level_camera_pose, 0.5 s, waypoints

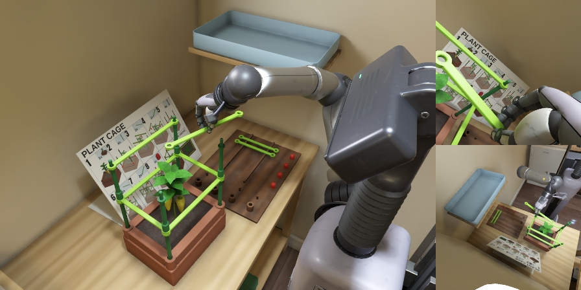R -21 500 656, -4 100 5, -64 -6 77, 6, tips 13 29 104, 19 48 105, 8 48 105, -8 29 55. Base. Camera 1657, 1 65 76, 100 -1 0
R495625414496600505436494577006t500500500i500500500m500500500r500500500 B500500500

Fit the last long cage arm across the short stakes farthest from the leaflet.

R489622389494600503419493559000t502524489i498488495m497488494 B499500500
